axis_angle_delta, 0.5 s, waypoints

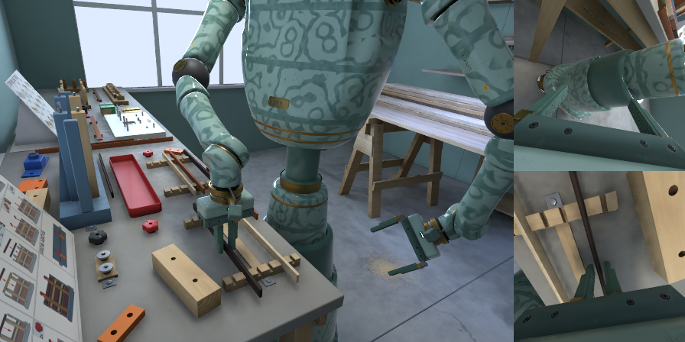R 356 35 829, 0 0 -100, 94 -35 0, 18. L -7 277 738, 30 -72 -62, -45 -68 58, 110. Base. Camera 768 444 1258, -72 -58 -39, -64 77 4

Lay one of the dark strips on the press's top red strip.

right position: 0.0 0.1 0.1; rotation: 0.79 -0.58 -0.21 0.1; gripper: 0.0
left position: 0.0 0.0 0.0
base: 0.0 0.0 0.0
